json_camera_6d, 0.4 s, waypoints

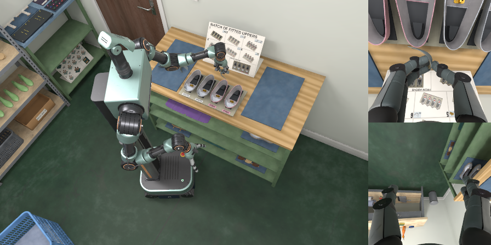R 87 201 1641, 49 44 75, 26 -90 35, 126, tips 0 -75 146, 12 74 147, -12 74 147. L 257 -360 1995, 15 38 91, -87 -39 30, 3, tips 0 11 144, 12 -10 146, -12 -10 146. Base. Camera 1726, -14 -49 -86
{"right": {"position": [0.087, 0.201, 1.641], "rotation": [-0.832, -0.021, 0.555, 0.258, -0.899, 0.353], "gripper": 0.126, "thumb": [0.000, -0.075, 0.146], "index": [0.012, 0.074, 0.147], "middle": [-0.012, 0.074, 0.147]}, "left": {"position": [0.257, -0.360, 1.995], "rotation": [-0.471, 0.839, -0.271, -0.869, -0.390, 0.304], "gripper": 0.003, "thumb": [0.000, 0.011, 0.144], "index": [0.012, -0.010, 0.146], "middle": [-0.012, -0.010, 0.146]}, "base": [0.000, 0.000, 0.000]}

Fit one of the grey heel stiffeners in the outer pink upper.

{"right": {"position": [0.087, 0.201, 1.641], "rotation": [-0.832, -0.021, 0.555, 0.258, -0.900, 0.352], "gripper": 0.126, "thumb": [0.000, -0.075, 0.146], "index": [0.012, 0.074, 0.147], "middle": [-0.012, 0.074, 0.147]}, "left": {"position": [0.309, -0.318, 1.963], "rotation": [-0.943, 0.327, 0.063, -0.276, -0.873, 0.402], "gripper": 0.000, "thumb": [0.000, 0.001, 0.139], "index": [0.012, -0.002, 0.143], "middle": [-0.012, -0.001, 0.142]}, "base": [0.000, 0.000, 0.000]}
